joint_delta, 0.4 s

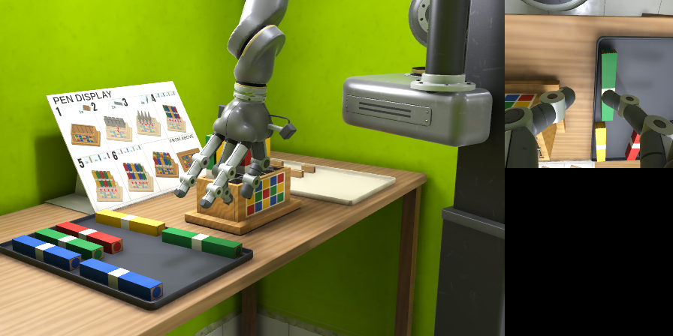R joints -18 33 37 140 -86 24 11, 292 291 120, 11 8 -99, -33 94 4, 34, tips 0 -30 176, 30 124 157, 0 27 179, -30 124 157. Torso joints 837. Base. Camera -644 863 433, 82 -53 -24, -54 -84 0

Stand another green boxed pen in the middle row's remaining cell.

R382565450484336518720501t500500500i500500500m500500500r500500500
